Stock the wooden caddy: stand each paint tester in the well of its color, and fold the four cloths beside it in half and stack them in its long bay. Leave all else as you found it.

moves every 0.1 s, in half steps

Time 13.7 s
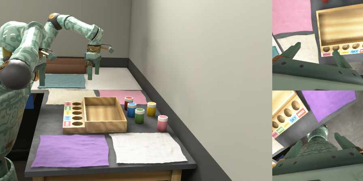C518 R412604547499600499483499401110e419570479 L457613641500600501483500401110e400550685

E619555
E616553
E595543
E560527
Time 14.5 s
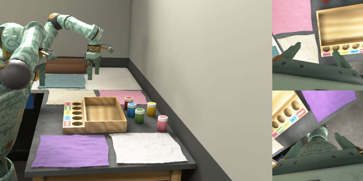C518 R412604548499600499483499401110e419570479 L457613641500600501483500401110e400550685

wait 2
E498500
E481500
E453500
E423500
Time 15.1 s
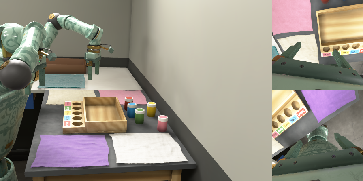C518 R412604548499600499483499401110e419570480 L457613641500600501483500401110e400550685

E407500
E413500
E440500
hold
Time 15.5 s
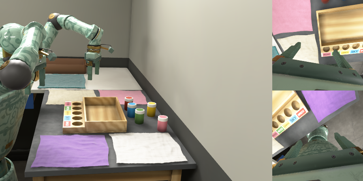C518 R412604548499600499483499401110e419570480 L457613641500600501483500401110e400550685

hold
hold
hold
hold
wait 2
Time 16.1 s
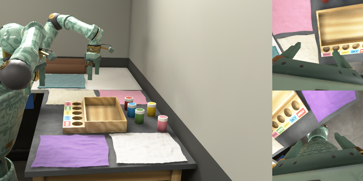C518 R412604548499600499483499401110e419570480 L457613641500600501483500401110e400550685

B501501508
B502504523
B502508540
B503510554
